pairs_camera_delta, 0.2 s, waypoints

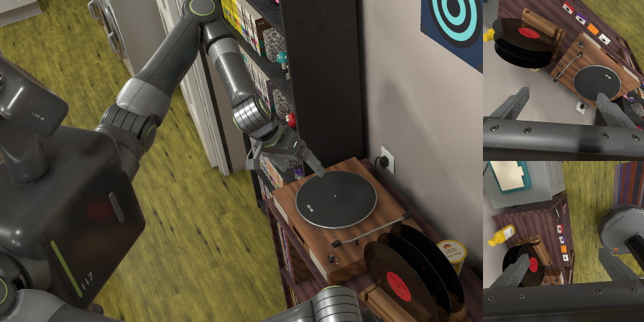R 200 347 1109, 27 56 78, -90 44 -2, 110. L 141 17 1483, 57 56 60, -68 -9 73, 107. Camera 1426, -17 -74 -65

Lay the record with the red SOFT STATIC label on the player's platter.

R: position x=+0 y=-1 z=+0 rotation rx=+0.0 ry=+0.1 rz=-0.1 | L: position x=+23 y=+12 z=+11 rotation rx=-11.1 ry=-8.5 rz=-4.0 grip=-31
